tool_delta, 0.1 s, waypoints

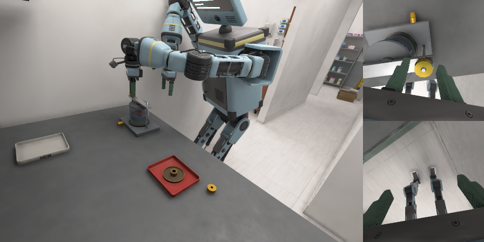R -49 343 1045, 0 100 0, -40 0 91, 110. L -205 306 842, 0 100 -1, -33 1 94, 46. Base. Camera 461, 5 46 89, 99 -12 0

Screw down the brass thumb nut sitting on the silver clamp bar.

L500500500500500447500 B500500500
